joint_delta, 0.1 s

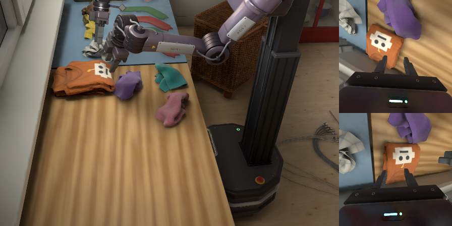R joints 64 23 -55 54 -74 -15 96, 648 -113 920, 18 38 -91, -21 92 34, 49. L joints 29 -9 5 79 -70 -84 84, 605 70 920, 32 -27 -91, -21 92 -34, 46. Torso joints 780. Base. Camera 588 1306 1717, -13 -75 -65, -99 15 3

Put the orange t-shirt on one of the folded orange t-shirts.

R501498499497500500499500 L501500501498500500499500 B501502498
